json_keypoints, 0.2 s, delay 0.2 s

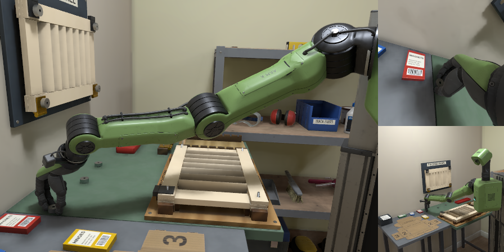R 497 -679 3, 0 0 -100, 2 -100 0, 22, tips 15 27 124, 24 65 125, 6 65 125, -10 40 66. Base. Camera 853 -73 364, -82 -53 -23, -55 84 4
{"arm": {"points": [496.8, -679.5, 122.8, 496.8, -657.9, 2.8, 497.5, -700.3, 2.7], "thumb": [15.4, 27.2, 124.4], "index": [24.2, 64.6, 125.3], "middle": [5.9, 64.7, 125.2], "ring": [-9.8, 40.0, 66.3]}, "base": [0.0, 0.0, 0.000]}

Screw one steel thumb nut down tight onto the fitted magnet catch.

{"arm": {"points": [497.1, -679.6, 122.3, 496.8, -660.8, 2.4, 497.4, -698.2, 2.3], "thumb": [15.4, 31.1, 123.7], "index": [23.3, 61.2, 125.1], "middle": [6.4, 61.9, 124.9], "ring": [-9.8, 39.8, 65.8]}, "base": [0.1, 0.0, 0.000]}
